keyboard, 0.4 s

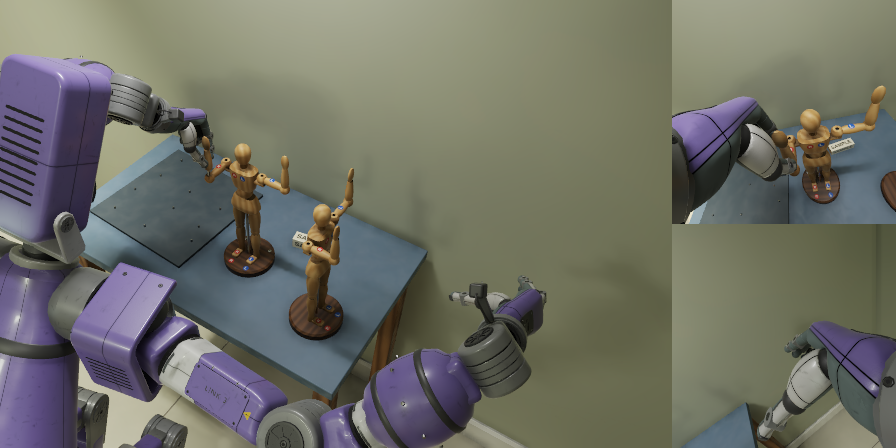R 289 735 589, -22 57 79, 96 0 27, 96, tips 15 -12 123, 21 106 124, 4 106 125, -13 107 122. L -210 767 922, 29 95 -9, -29 0 -96, 3, tips 16 -34 124, 16 -59 125, 7 -45 63, -10 -43 56. Base. Camera 1094, 4 71 70, 100 -6 0

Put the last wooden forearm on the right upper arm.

L> f4 i1 q1 x3
